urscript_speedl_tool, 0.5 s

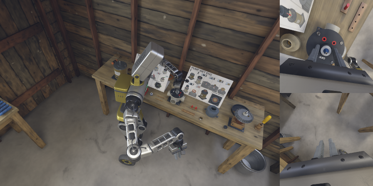R 284 1128 436, 14 94 -32, -91 0 -41, 17. L 408 1228 1130, 16 99 -7, -34 -1 -94, 44. Base. Camera 1352, 2 75 67, 100 -2 0

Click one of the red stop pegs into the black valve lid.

speedl(in_tool([0.000, 0.000, 0.000, 0.00, 0.00, 0.00]), a=5) # right
rq_move(215) # right
speedl(in_tool([0.053, 0.014, -0.052, 0.00, 0.05, 0.04]), a=5) # left
rq_move(179) # left
set_base([0.000, 0.000, 0.000])
